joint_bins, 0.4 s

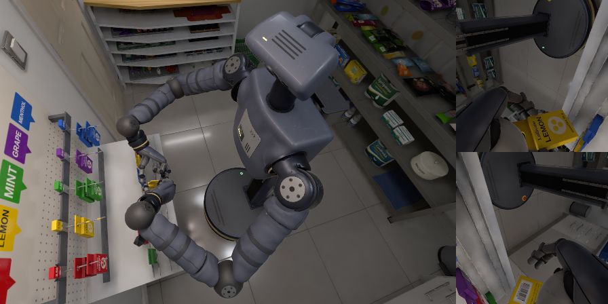R joints 47 33 -50 102 94 -85 -153, 465 -26 174, 32 77 -55, -87 0 -50, 62, tips 15 8 124, 24 85 125, 6 85 126, -10 41 61, -22 40 54. L joints 47 28 -44 106 92 -94 -147, 452 17 211, 30 -77 -56, 87 -3 49, 47, tips 15 -14 125, 24 -76 125, 7 -76 125, -10 -41 58, -21 -40 53. Torso joints 739. Base. Camera 346 311 948, -23 -42 -88, -94 31 9

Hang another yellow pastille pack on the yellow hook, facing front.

107 147 141 137 128 153 151 166 128 128 128 128 128 128 128 128 128 128 128 129 127 129 129 121 139 145 126 131 144 154 88 128 128 128 128 128 128 128 128 128 128 127 127 128 127 127 128 128 128 128
